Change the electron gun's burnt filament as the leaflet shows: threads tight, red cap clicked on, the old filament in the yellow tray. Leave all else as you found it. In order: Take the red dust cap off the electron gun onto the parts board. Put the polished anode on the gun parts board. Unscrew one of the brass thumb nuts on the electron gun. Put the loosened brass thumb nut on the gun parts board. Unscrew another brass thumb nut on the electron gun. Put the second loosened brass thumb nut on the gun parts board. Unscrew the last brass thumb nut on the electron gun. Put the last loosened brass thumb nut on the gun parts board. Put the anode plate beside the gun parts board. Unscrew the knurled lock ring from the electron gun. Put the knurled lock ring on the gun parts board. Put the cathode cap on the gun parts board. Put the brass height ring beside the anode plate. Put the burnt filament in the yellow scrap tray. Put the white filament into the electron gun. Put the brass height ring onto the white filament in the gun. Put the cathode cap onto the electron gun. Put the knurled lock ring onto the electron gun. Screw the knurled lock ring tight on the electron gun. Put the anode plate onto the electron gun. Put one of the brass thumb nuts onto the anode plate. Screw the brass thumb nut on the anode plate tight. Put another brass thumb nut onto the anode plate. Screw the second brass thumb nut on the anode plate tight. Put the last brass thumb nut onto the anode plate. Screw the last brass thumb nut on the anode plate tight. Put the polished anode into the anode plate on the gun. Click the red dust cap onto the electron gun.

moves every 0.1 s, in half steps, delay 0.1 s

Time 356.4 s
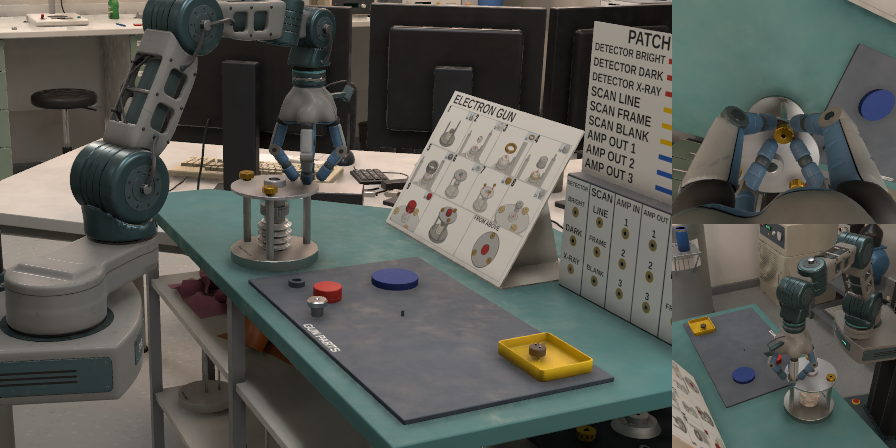C517 R487622716500600500497500400032t500474657i525500656m500525657r474500657e439549662

R502468486500484500500i505500501r496500500
R502466466500458500500
R504472436500440500500
R505486408500434500500
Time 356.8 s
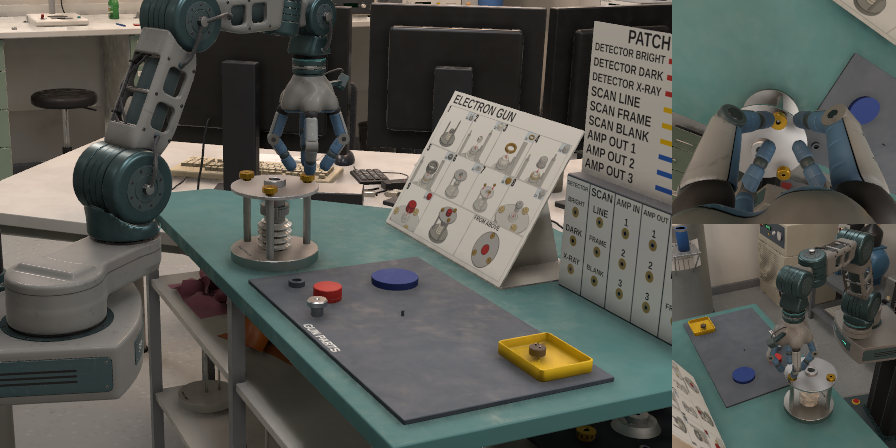C517 R487615711500600500516500401041t500470657i530500657m500530657r470500657e438548659

R508496390500434500500e473474431
R508500380500434500500
R508506380498432502500
R508512378498432502500
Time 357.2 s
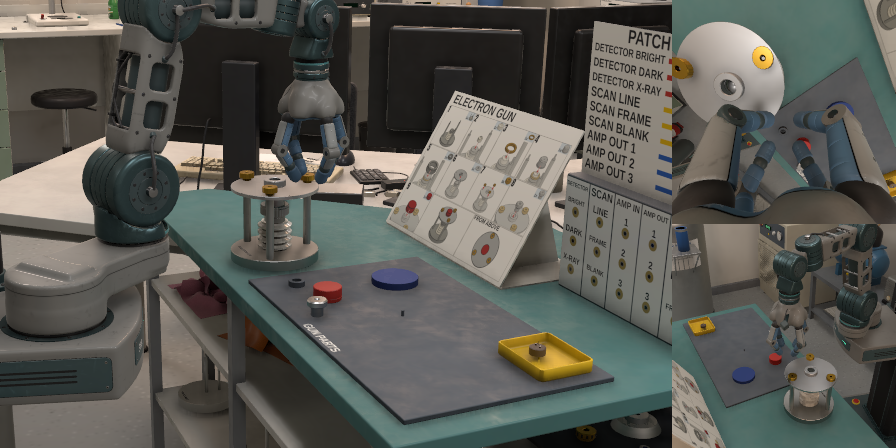C517 R488615688501600501561500421041t500470657i530500657m500530657r470500657e433542644

R509524382498432502500
R507540386498434500500
R506552390498434500500
R507558394498432500500
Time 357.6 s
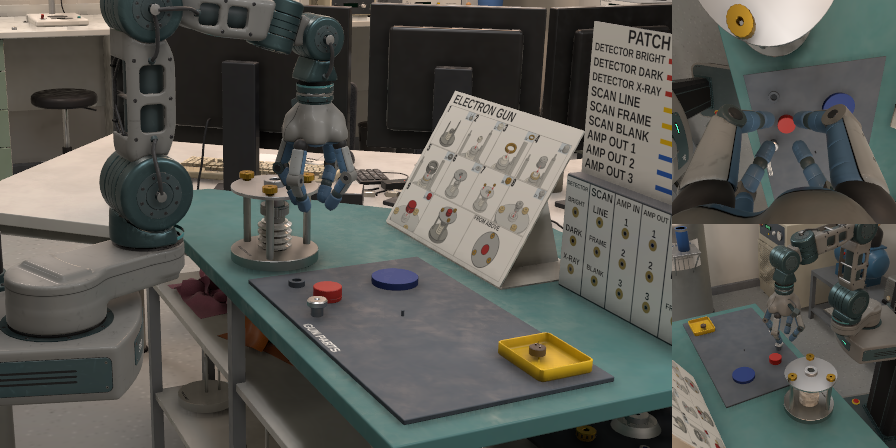C517 R490621663500600501591500459041t500470657i530500657m500530657r470500657e428541631

R506560400498432502500
R505558406498434502500
R504550415500434500500
R503540430500432500500
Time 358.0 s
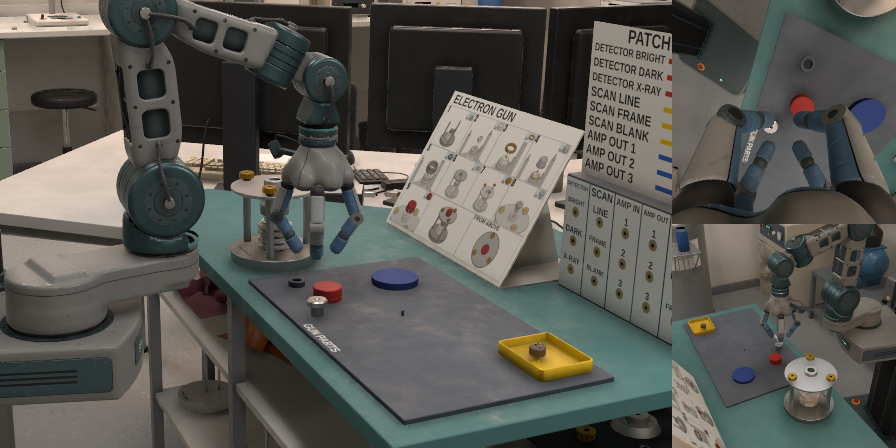C517 R492634643500600500600500507041t500470657i530500657m500530657r470500657e429541621

R503526454500446500500
R501512480498474500500
hold
R500498502
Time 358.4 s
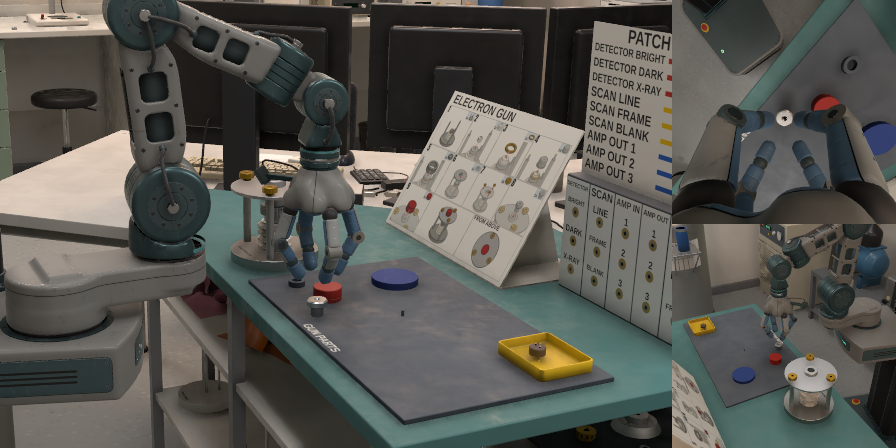C517 R492638634500600500593500536041t500470657i530500657m500530657r470500657e430541616

hold
R502504500
R500522500
R500542500
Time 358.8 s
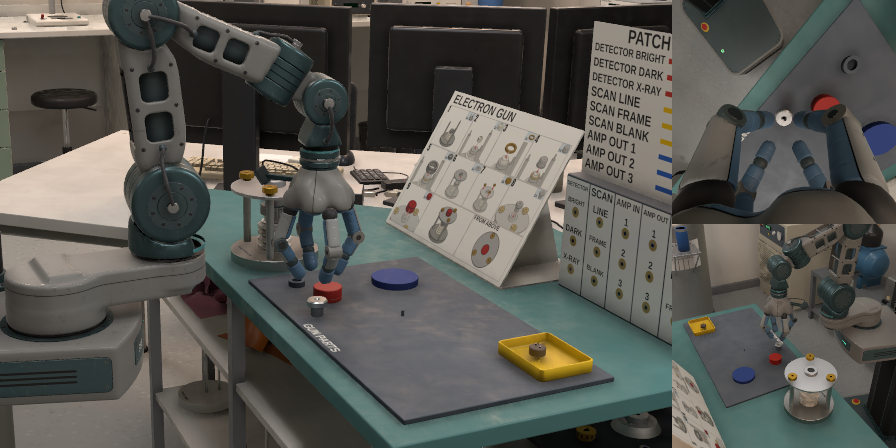C517 R492639635500600500593500536041t500470657i530500657m500530657r470500657e430541616

R500550500
R500550500
R500538500
R500522498
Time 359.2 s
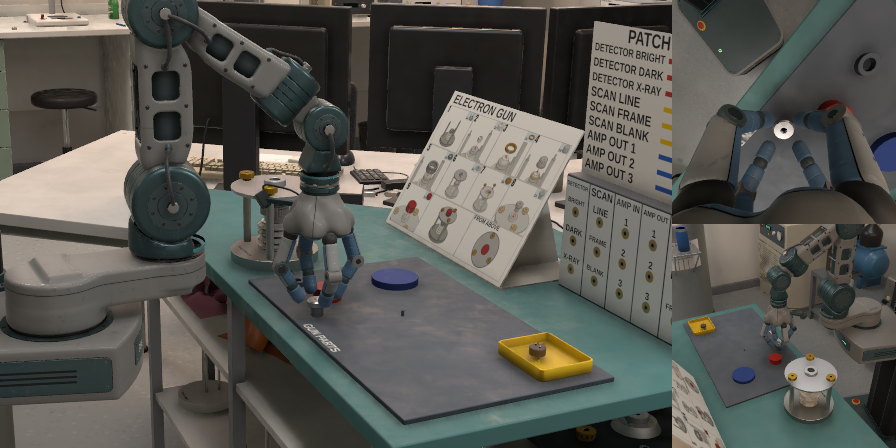C517 R492649635500600499593501536041t500470657i530500657m500530657r470500657e437541618

R500508498
hold
hold
Rt500506500i495500500m500494500r505500500
R500500500500498500500t500512500i488500500m500488500r511500500
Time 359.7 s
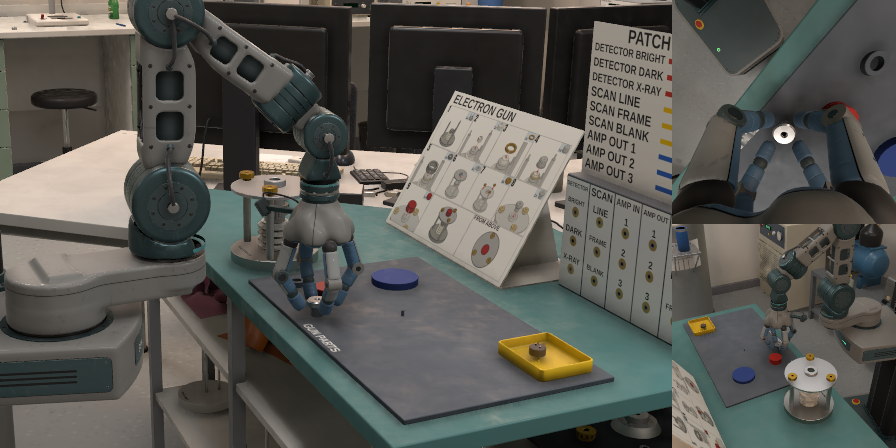C517 R492651634500600500593500536041t500470657i530500657m500530657r470500657e439541618

Rt500512500r511500500
Rt500501500i498500500m500498500r503500500
Rt500503497i494500496m500494496r504500497
Rt500509493i486500491m500485491r512500492
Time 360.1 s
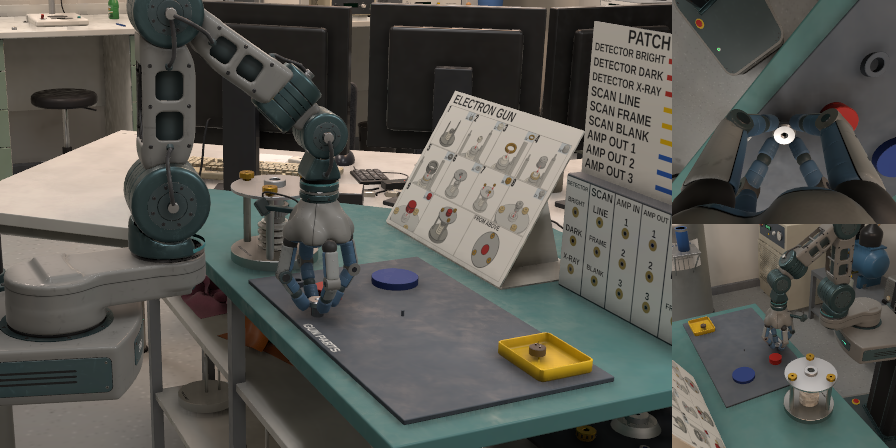C517 R492651634500600500593500537028t500476658i524500658m500524658r476500658e439541618

Rt500514492i479500488m500479488r519500489
R500496500t500508496i487500493m500487493r511500494
R500488500
R500476500
